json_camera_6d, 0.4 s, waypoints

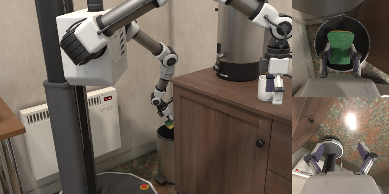R 394 2 943, 5 93 36, -16 36 -92, 96. L 177 158 2005, 52 68 52, 42 32 -85, 49. Camera 1301, -5 -93 -36
{"right": {"position": [0.394, 0.002, 0.943], "rotation": [0.986, 0.017, -0.167, -0.161, 0.363, -0.918], "gripper": 0.096}, "left": {"position": [0.177, 0.158, 2.005], "rotation": [0.742, -0.660, 0.118, 0.423, 0.324, -0.846], "gripper": 0.049}}

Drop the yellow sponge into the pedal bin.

{"right": {"position": [0.393, 0.002, 0.943], "rotation": [0.986, 0.016, -0.167, -0.161, 0.364, -0.917], "gripper": 0.096}, "left": {"position": [0.179, 0.212, 2.017], "rotation": [0.751, -0.649, 0.117, 0.405, 0.314, -0.859], "gripper": 0.046}}
